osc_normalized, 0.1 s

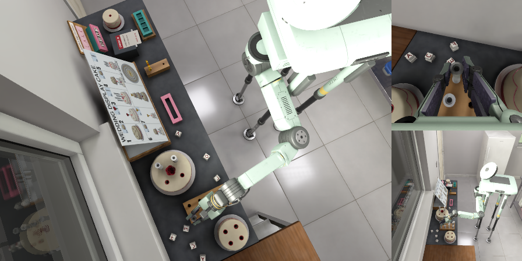R 649 561 113, 67 31 -68, 42 -91 0, 21. Base. Camera 610 451 1287, -5 -21 -98, -97 25 0

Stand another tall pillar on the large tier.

[0.003, -0.014, 0.106, 0.000, 0.000, 0.000, 0.80, 0.000, 0.000, 0.000]
